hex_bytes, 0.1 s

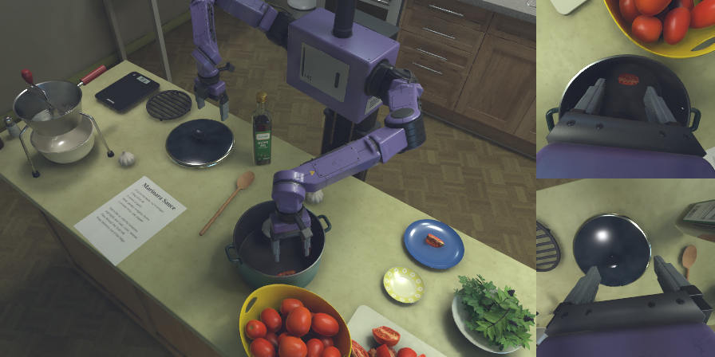R -183 954 1149, 0 100 0, 81 0 -59, 94. L 65 987 612, 6 97 -25, -98 0 -22, 69. Base. Camera 1116, 0 75 66, 100 -1 0

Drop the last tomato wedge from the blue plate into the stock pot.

8008008008008008000007F06F37E37E87D387D4E5800800800
